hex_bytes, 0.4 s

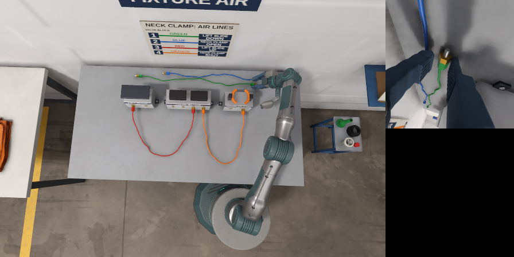R 362 1291 469, -49 86 15, -7 13 -99, 28. Base. Camera 1310, 0 99 17, 100 0 0

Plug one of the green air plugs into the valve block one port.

7FB7FC8028137FC7F5FF9800800800
